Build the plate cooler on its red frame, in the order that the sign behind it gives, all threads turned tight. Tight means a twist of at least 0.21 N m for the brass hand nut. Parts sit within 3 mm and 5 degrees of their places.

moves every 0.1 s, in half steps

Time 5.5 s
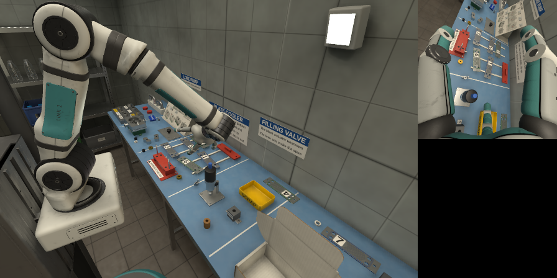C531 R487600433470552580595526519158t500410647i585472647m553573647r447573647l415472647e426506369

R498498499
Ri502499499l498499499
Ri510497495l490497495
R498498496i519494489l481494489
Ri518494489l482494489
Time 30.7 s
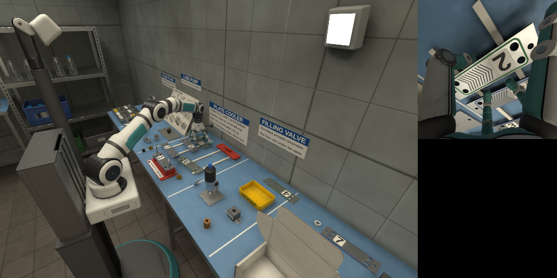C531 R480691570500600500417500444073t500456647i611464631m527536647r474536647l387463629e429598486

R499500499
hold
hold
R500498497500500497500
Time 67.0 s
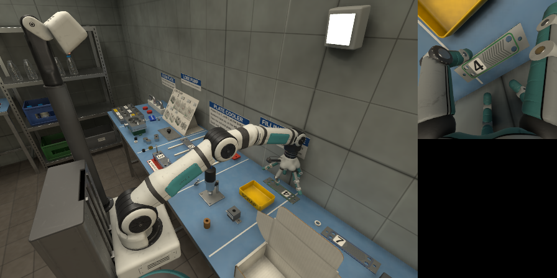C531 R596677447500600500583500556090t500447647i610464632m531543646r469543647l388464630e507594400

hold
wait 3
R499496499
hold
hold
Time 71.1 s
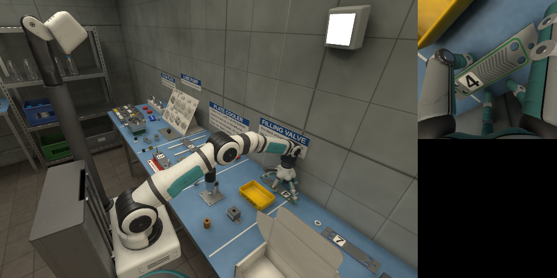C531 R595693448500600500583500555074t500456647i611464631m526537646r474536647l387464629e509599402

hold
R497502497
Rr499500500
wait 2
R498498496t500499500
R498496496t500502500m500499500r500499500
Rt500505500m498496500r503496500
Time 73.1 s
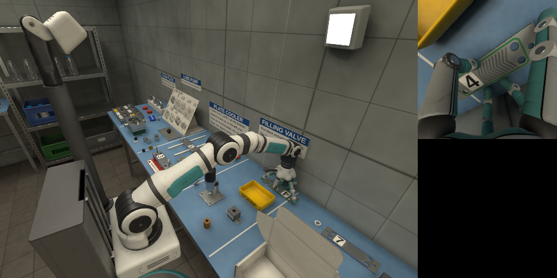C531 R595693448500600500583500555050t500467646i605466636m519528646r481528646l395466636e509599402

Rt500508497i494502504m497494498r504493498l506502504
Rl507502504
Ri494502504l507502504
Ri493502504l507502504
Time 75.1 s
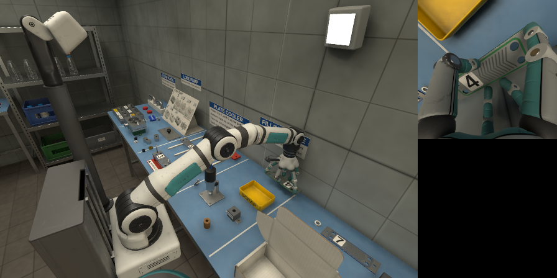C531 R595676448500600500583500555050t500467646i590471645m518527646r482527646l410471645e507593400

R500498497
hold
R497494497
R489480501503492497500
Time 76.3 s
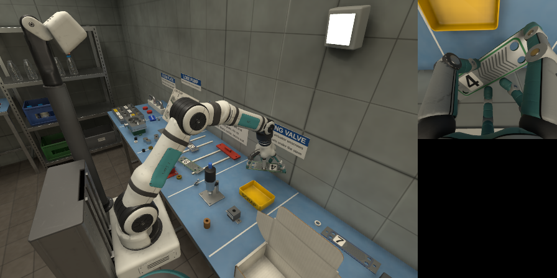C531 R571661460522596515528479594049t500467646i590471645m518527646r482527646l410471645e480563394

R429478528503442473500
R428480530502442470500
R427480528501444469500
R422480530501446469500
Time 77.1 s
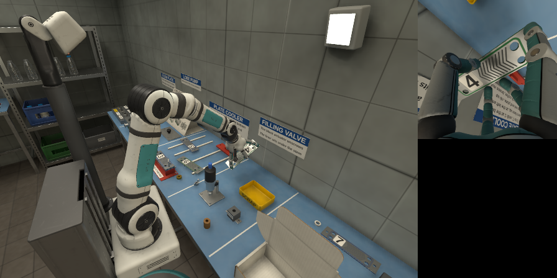C531 R540653475539582542446484583049t500467646i590471645m518527646r482527646l410471645e456550384

R468490512502488494500
R485494505501494499500
hold
hold
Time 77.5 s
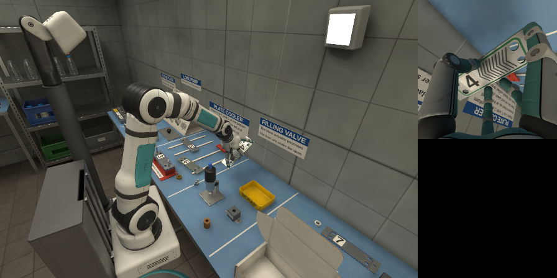C531 R536653477539581545441484579049t500467646i590471645m518527646r482527646l410471645e454550382

hold
B499502500
B497507500
B494515500
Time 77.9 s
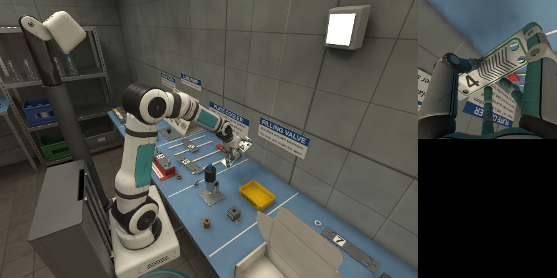C531 R535653477538581545441484579049t500467646i590471645m518527646r482527646l410471645e453550383

B491523500
B488530500
B485535500
B483540500
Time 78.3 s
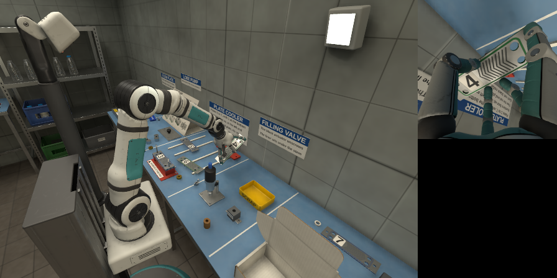C531 R525653486538581545441484579049t500467646i590471645m518527646r482527646l410471645e444549392

B482545500
B481548500
B480550500
B479551500
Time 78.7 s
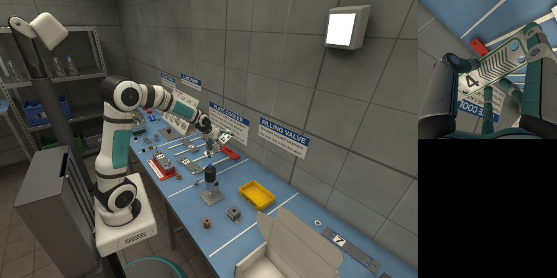C531 R508653501538581545441484579049t500467646i590471645m518527646r482527646l410471645e427550406

B479551500
B480549500
B481546500
B482543500
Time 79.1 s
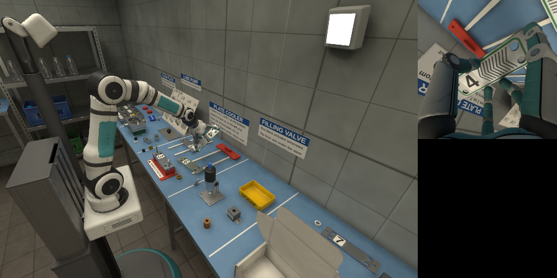C531 R491653516539581545441484579049t500467646i590471645m518527646r482527646l410471645e410550421

B484538500
B487532500
B490525500
B492519500
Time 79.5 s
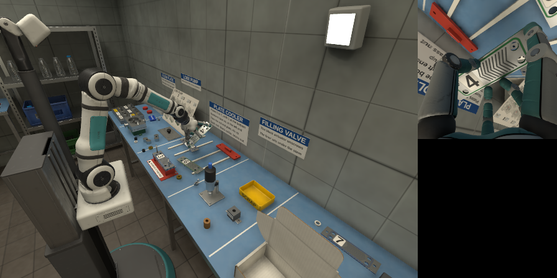C531 R479652526539581545441484579049t500467646i590471645m518527646r482527646l410471645e398549431

R501498496 B495511500
hold
hold
hold
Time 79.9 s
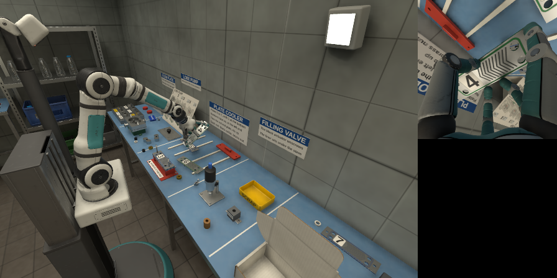C531 R477653527539581545441484579049t500467646i590471645m518527646r482527646l410471645e396549433

hold
hold
hold
hold
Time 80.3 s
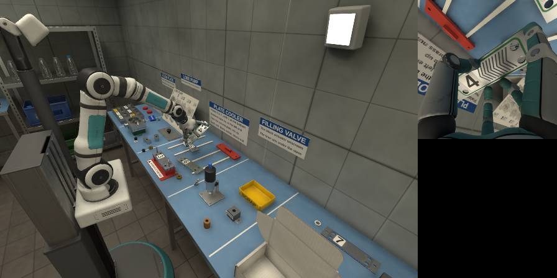C531 R477653528539581545441484579049t500467646i590471645m518527646r482527646l410471645e396550433

R491496492494492498500
R481496486484480497500
R469494478476466494500
R463494475468454493500
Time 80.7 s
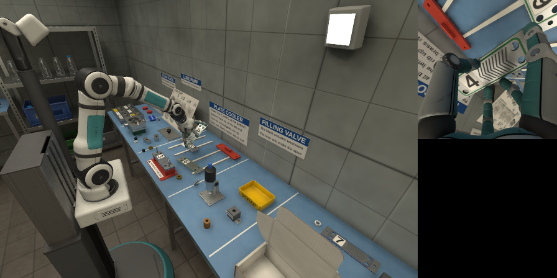C531 R474652526536583542433491574049t500467646i590471645m518527646r482527646l410471645e394549432

R463494475464448492500
R466494478464444495500
R468496479466444496500
R469496481467442498500
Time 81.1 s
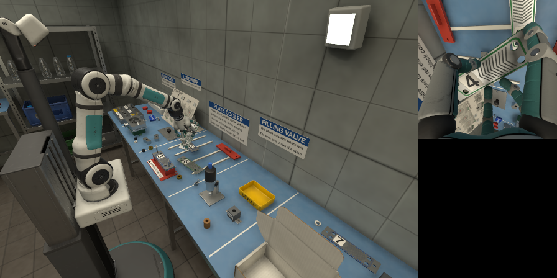C531 R465652520524592530408512537049t500467646i590471645m518527646r482527646l410471645e393549431

R470496479469442499500
R470494479470440503500
R468494479472440504500
R468494479475440504500
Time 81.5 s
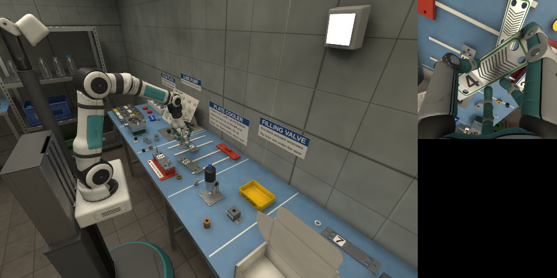C531 R459652516512598516401514490049t500467646i590471645m518527646r482527646l410471645e393549432

R465496477475440507500
R460496473478442510500
R443494462485454508500
R423494451490468505500
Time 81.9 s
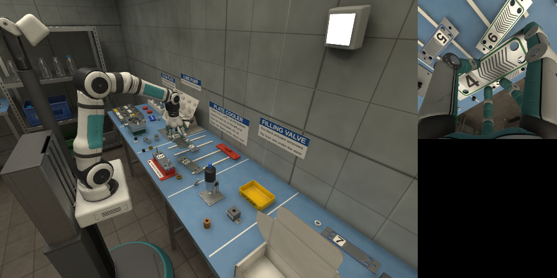C531 R449651510503600504413504450049t500467646i590471645m518527646r482527646l410471645e392549432

R409494440495484503500
R409502440
R434528457
R463554475
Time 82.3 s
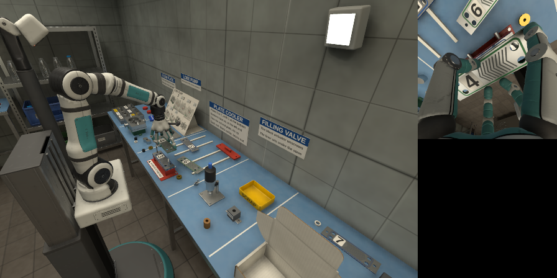C531 R431653499502600502417502444049t500467646i590471645m518527646r482527646l410471645e383546420

R487552488
R497534495
R501514499
hold
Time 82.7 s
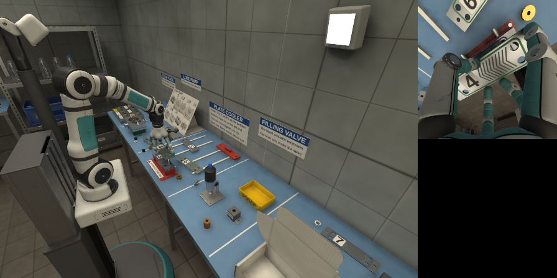C531 R430662498501600501417502444049t500467646i590471645m518527646r482527646l410471645e384546422

hold
hold
R500498497
hold
hold
R501498496
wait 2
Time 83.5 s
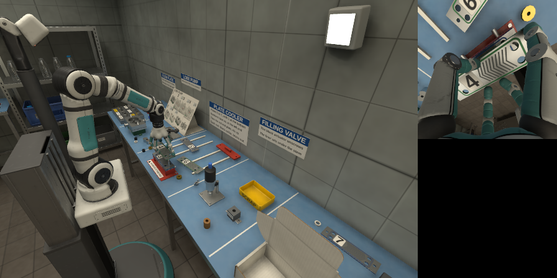C531 R430662498501600501417502444049t500467646i590471645m518527646r482527646l410471645e384546422

hold
R490498499
R483500501503498500500
R486502501
R496502499
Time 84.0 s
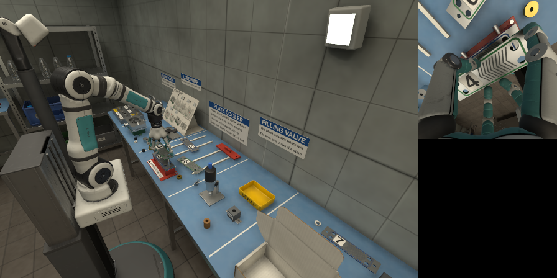C531 R427662498501600502418502443049t500467646i590471645m518527646r482527646l410471645e383546422

hold
R501500499
hold
hold
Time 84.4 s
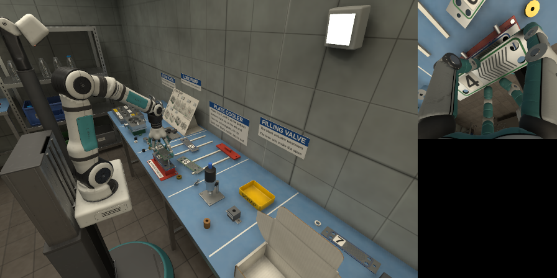C531 R427663498501600502418502443049t500467646i590471645m518527646r482527646l410471645e384546422

R500500497499500501500
R500502497
R501504499
R500508497499500499500
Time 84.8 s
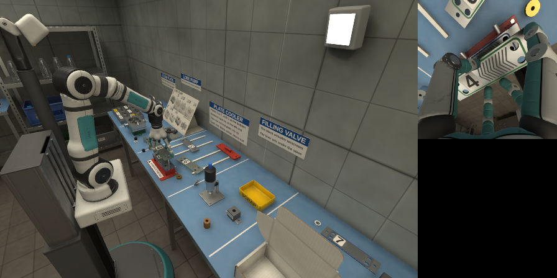C531 R428664498500600502418501443049t500467646i590471645m518527646r482527646l410471645e384546423

R500512497
R499514499
R500522497
R500530497
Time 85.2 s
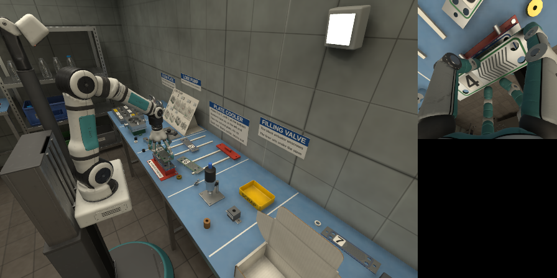C531 R427667498501600501418501443049t500467646i590471645m518527646r482527646l410471645e385547425

R500534497
R500534497
R500532497
R500530497
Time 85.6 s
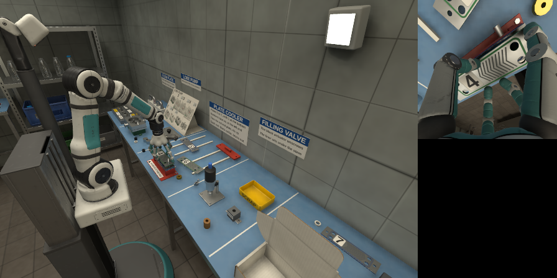C531 R428675498501600501418501443049t500467646i590471645m518527646r482527646l410471645e388548430

R499522499
R499514499
Rt500504498i505499497m500498499r500497499l494498497
Rt500495500i513496492m505504500r495504500l487495492
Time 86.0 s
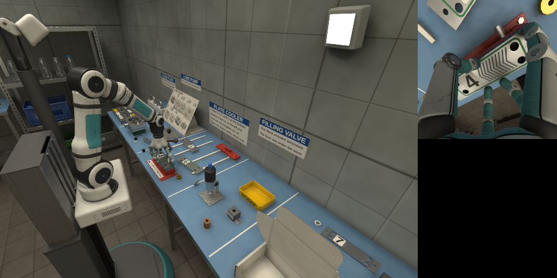C531 R427679499501600501418501443049t500467646i590471645m518527646r483527646l410471645e389548432

R500498497t500489501i519494488m508508501r492508501l480493486
Rt500488501m508509501r491509501
Rt500492501i511496491r495506501l488496490
Rt500497500i506498495m502503500
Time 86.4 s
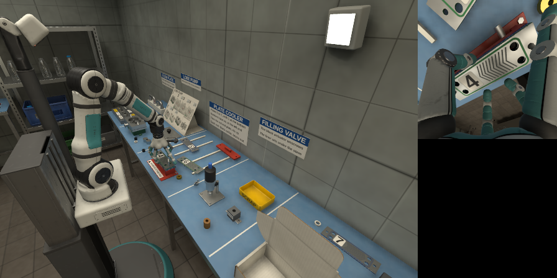C531 R427679498501600501418501443071t500456646i610464632m526535646r474535647l391464632e389548432

hold
hold
hold
R500482497
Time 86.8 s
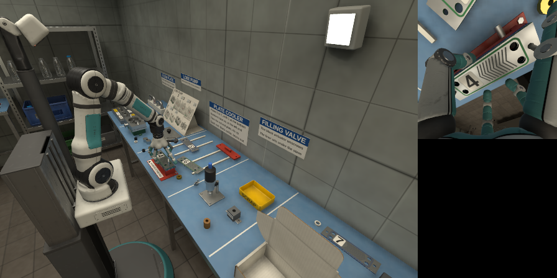C531 R427679498501600501418501443073t500455646i613463629m526536646r474536647l388463629e389548432

R500462497
R500446497
R500440497
R500432497
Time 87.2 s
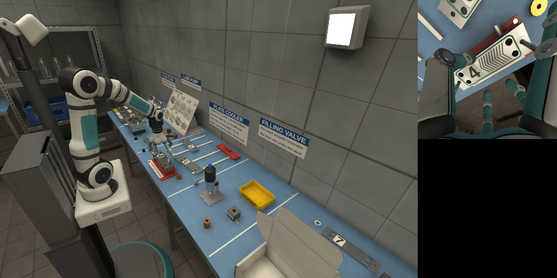C531 R427669498501600501418501443073t500455646i613463629m526536646r474536647l388463629e386547426

R503426503
R517430529504502498500
R536440559512502495500
R547460579519502490500
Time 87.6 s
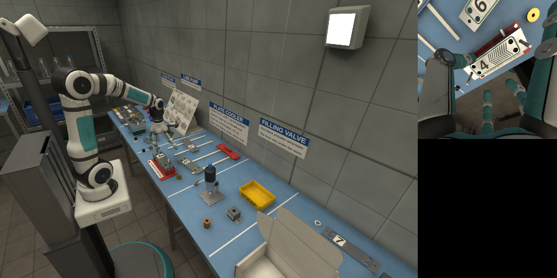C531 R431654505503600505417505444073t500455646i613463629m526536646r474536647l388463629e384546423

R553476588523502486500
R555490592523502486500
R555498594523502489500
R557504596515502492500
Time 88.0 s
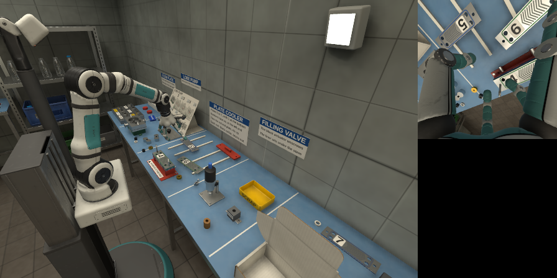C531 R443651525512597521418521448073t500455646i613463629m526536646r474536647l388463629e389548432

R557510593504502498500
R554518593493502505500
R554526590485504511500
R547534579481502512500
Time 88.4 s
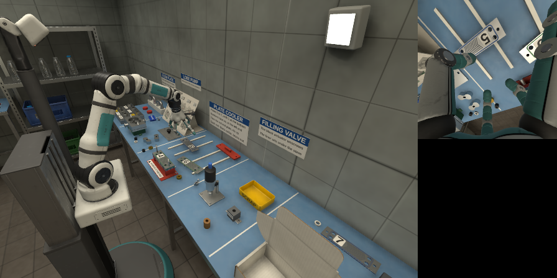C531 R455655546509598516416516448073t500455646i613463629m526536646r474536647l388463629e401558453

R541542568481502512500
R533550556484502509500
R525562541486502506500
R516560525490500505500
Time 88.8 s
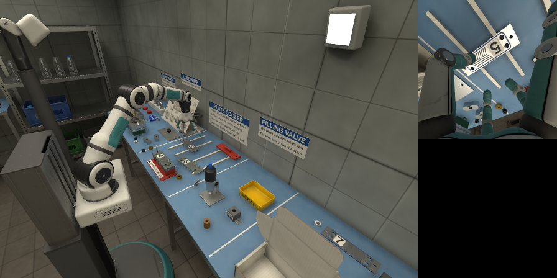C531 R463667558501600502414502448073t500455646i613463629m526536646r474536647l388463629e412576471

R506544511
R501524501500500500500
hold
hold
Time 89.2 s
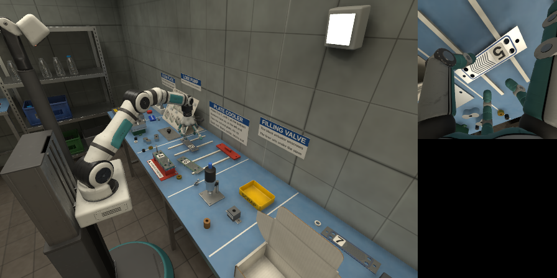C531 R464674560500600500415500448073t500455646i613463629m526536646r474536647l388463629e414581475

hold
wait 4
R497496497
hold
hold
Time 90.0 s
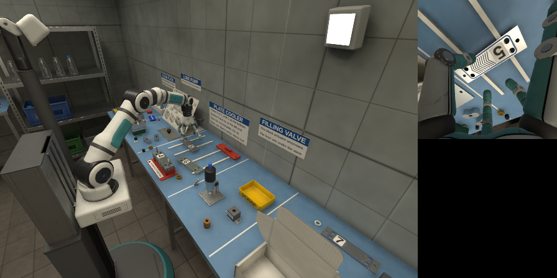C531 R463674560500600500415500448073t500455646i613463629m526536646r474536647l388463629e414581475

hold
R497522495499500501500
R493544493
R493556493
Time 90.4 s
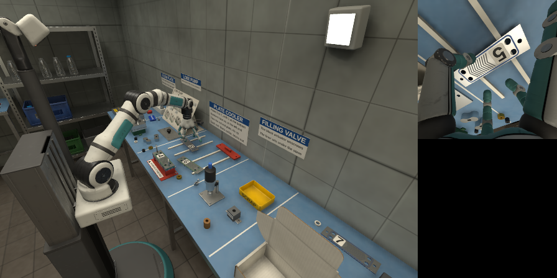C531 R462680559499600500415499448073t500455646i613463629m526536646r474536647l388463629e415582476

R496552496500498500500
R498546496
R500534497
R498522496
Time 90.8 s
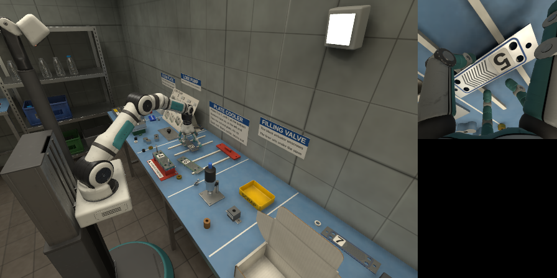C531 R462689559499600499415499447073t500455646i613463629m526536646r474536647l388463629e416586478

R500512497
hold
R500500497
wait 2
R497498497501500499500
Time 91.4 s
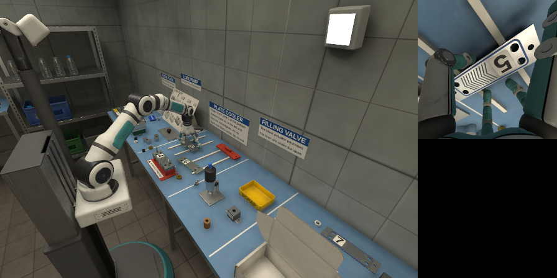C531 R462691559499600500415499447073t500455646i613463629m526536646r474536647l388463629e416586478

Rt500501500m499499500r501498500
R497498497t500505500m497496500r503495500
R499498499t500508500m495493500r505493500
Rt500510500m494491500r507491500
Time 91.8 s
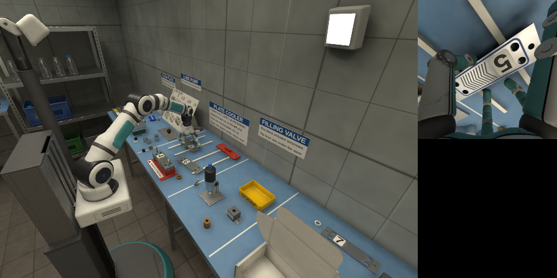C531 R462691559500600500415500447064t500460646i613463629m524533646r477532647l388463629e416586478

Rm494492500r504496500
Rt500499500m497496500
Rt500503499r502497498
Rt500506498i498501502m498497498r504494498l502501502
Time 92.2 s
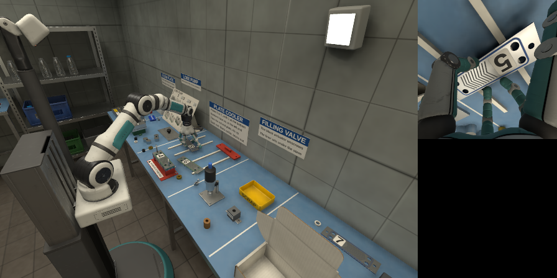C531 R462691559500600500415500447052t500465646i613463629m520527647r481527646l388463629e416586478

Rt500509498i494502505m497495498r505493498l505502504
Rt500508498m496495498r504493498l506502505
Rt500508497i494502505m496494497r504493497l506502505
Rt500509497i494502505r504492497l506502505
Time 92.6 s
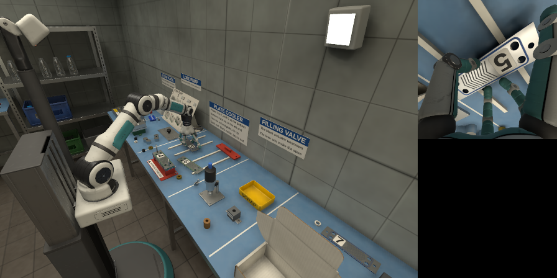C531 R462691559500600500415500447049t500467646i606465635m518527646r482526646l394466634e416586478

Ri494502505l506502504
Ri494502504l506502504
Ri494502504l506502504
Ri494502504l506502504
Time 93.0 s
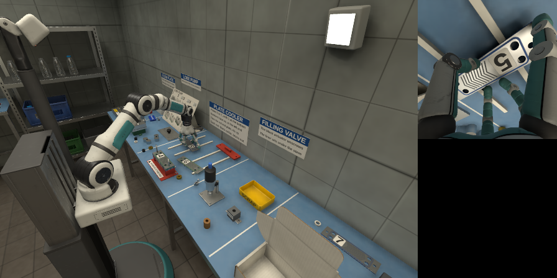C531 R462691559500600500415500447049t500467646i599468640m517527646r482526646l401468639e416586478

Ri493502504l506502504
Rl506502503
R500504497l506502503
R500508497i496501502l505502503
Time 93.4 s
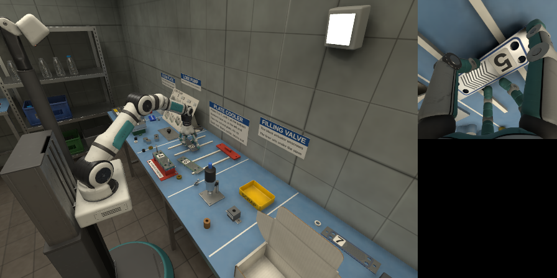C531 R462691559500600500415501447049t500467646i593470643m517527646r483527646l408470643e416586478

hold
hold
R498504496i498501501l502500501
R498498496
R498490496
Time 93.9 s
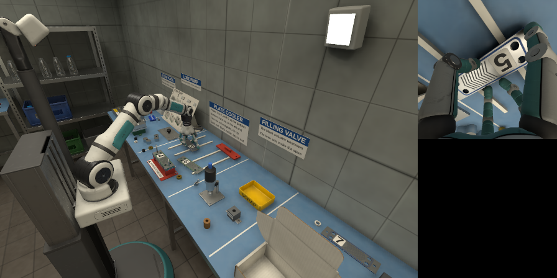C531 R462691559500600500415501447049t500467646i590471645m517527646r483527646l411471645e416586478

R498478496
R500460497
R500446497
R500430497
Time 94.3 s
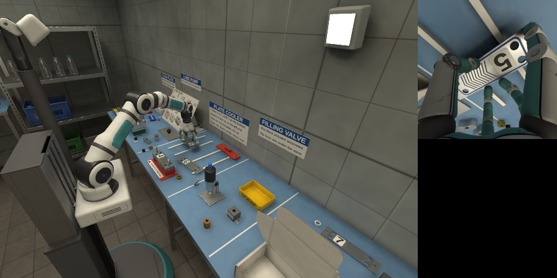C531 R462684559500600500415500447048t500466646i590471645m517527645r483526646l411471645e415583476

R497424497
R499448499
R500480497
R500498497
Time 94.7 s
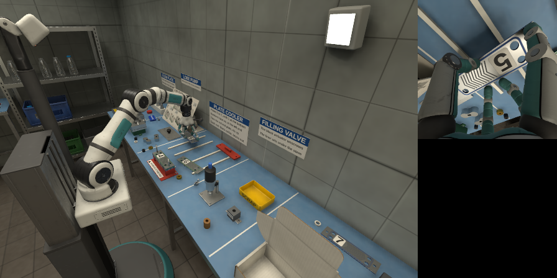C531 R462673559500600500415500447048t500466646i590471645m517527645r483526646l411471645e414580474

hold
hold
hold
R498478496501512499500
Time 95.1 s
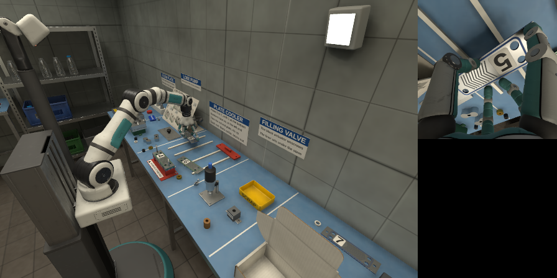C531 R462674559500600500414500448048t500466646i590471645m517527645r483526646l411471645e414580474

R497458492503524500500
R492438485507540498500
R487428475511556497500
R482430466514564496500
